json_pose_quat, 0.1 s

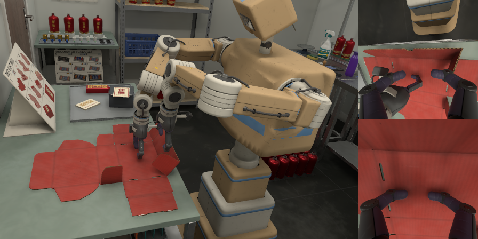R 445 -71 -3, 6 -3 -100, 1 100 -3, 37, tips 0 -28 127, 0 26 126. L 369 5 95, 0 -26 -97, 1 97 -26, 48, tips 0 33 131, 0 -32 131. Base. Camera 640 884 685, -31 -83 -47, -95 30 10
{"right": {"position": [0.445, -0.071, -0.003], "rotation": [0.029, 0.005, 0.999, -0.016], "gripper": 0.037, "thumb": [0.000, -0.028, 0.127], "index": [0.000, 0.026, 0.126]}, "left": {"position": [0.369, 0.005, 0.095], "rotation": [0.002, -0.004, -0.991, 0.132], "gripper": 0.048, "thumb": [0.000, 0.033, 0.131], "index": [0.000, -0.032, 0.131]}, "base": [0.000, 0.000, 0.000]}

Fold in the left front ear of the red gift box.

{"right": {"position": [0.450, -0.084, 0.010], "rotation": [0.042, 0.001, 0.999, -0.009], "gripper": 0.047, "thumb": [0.000, -0.032, 0.130], "index": [0.000, 0.031, 0.130]}, "left": {"position": [0.375, 0.005, 0.106], "rotation": [-0.016, -0.006, -0.993, 0.116], "thumb": [0.000, 0.033, 0.130]}}
